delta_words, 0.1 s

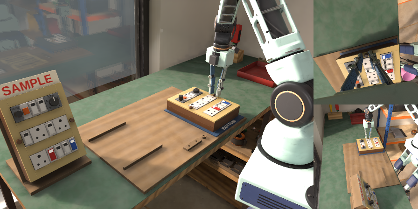R 259 517 1062, 0 100 0, 71 0 -70, 23. Base. Camera 611, 1 49 87, 100 -2 0

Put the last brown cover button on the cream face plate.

R up 19 near 1 B500500500
